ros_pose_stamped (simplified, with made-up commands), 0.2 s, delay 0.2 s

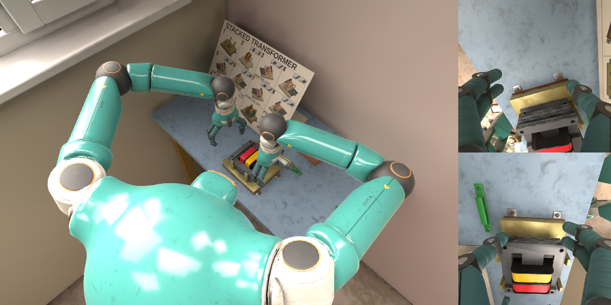R 357 -89 87, 0 0 -100, -94 34 0, 75, tips 0 -46 146, 12 46 147, -12 46 147. L 451 90 75, 0 0 -100, 68 -73 0, 89, tips 0 54 145, 12 -53 147, -12 -52 146. Base. Camera -96 -183 916, 48 24 -84, 37 -93 -6
right_pose: {position: {x: 0.3570, y: -0.0888, z: 0.0867}, orientation: {x: 0.576, y: -0.818, z: 0.001, w: 0.000}}
right_gripper: {position: 0.0751}
right_thumb: {thumb_x: 0.0000, thumb_y: -0.0462, thumb_z: 0.1456}
right_index: {index_x: 0.0115, index_y: 0.0461, index_z: 0.1469}
right_middle: {middle_x: -0.0115, middle_y: 0.0458, middle_z: 0.1468}
left_pose: {position: {x: 0.4510, y: 0.0905, z: 0.0753}, orientation: {x: -0.931, y: -0.365, z: 0.002, w: 0.001}}
left_gripper: {position: 0.0890}
left_thumb: {thumb_x: 0.0000, thumb_y: 0.0536, thumb_z: 0.1455}
left_index: {index_x: 0.0115, index_y: -0.0527, index_z: 0.1470}
left_middle: {middle_x: -0.0115, middle_y: -0.0522, middle_z: 0.1463}
base: {forward: 0.0000, left: 0.0000, turn_left: 0.000}

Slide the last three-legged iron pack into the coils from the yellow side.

right_pose: {position: {x: 0.3607, y: -0.0801, z: 0.0867}, orientation: {x: 0.575, y: -0.818, z: 0.001, w: 0.000}}
right_gripper: {position: 0.0785}
right_thumb: {thumb_x: 0.0000, thumb_y: -0.0485, thumb_z: 0.1456}
right_index: {index_x: 0.0115, index_y: 0.0470, index_z: 0.1469}
right_middle: {middle_x: -0.0115, middle_y: 0.0469, middle_z: 0.1469}
left_pose: {position: {x: 0.4509, y: 0.0903, z: 0.0756}, orientation: {x: -0.931, y: -0.365, z: 0.003, w: 0.000}}
left_gripper: {position: 0.0891}
left_thumb: {thumb_x: 0.0000, thumb_y: 0.0535, thumb_z: 0.1455}
left_index: {index_x: 0.0115, index_y: -0.0532, index_z: 0.1469}
left_middle: {middle_x: -0.0115, middle_y: -0.0530, middle_z: 0.1467}
